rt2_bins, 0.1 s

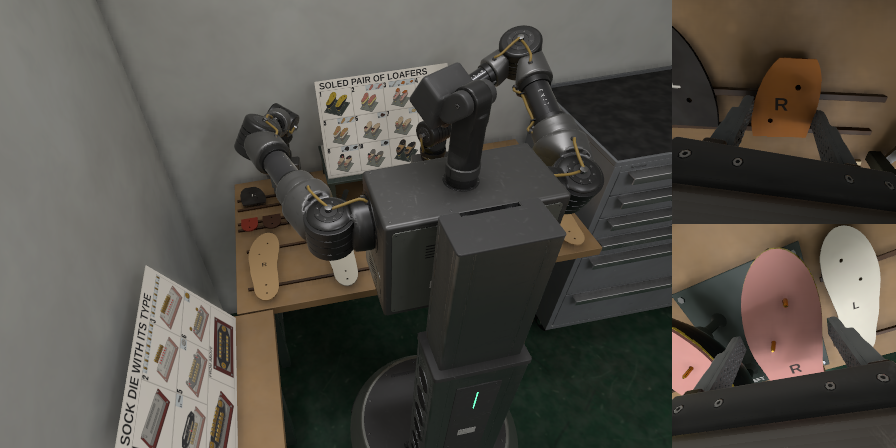R 394 -76 147, 0 0 -100, -13 -99 0, 95. L 655 336 33, 0 0 -100, -20 -98 0, 66. Base. Camera -607 326 1057, 71 -8 -70, -18 -98 -7

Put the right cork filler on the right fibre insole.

0 129 128 129 128 128 128 29 120 122 141 128 128 128 124 128 128 128
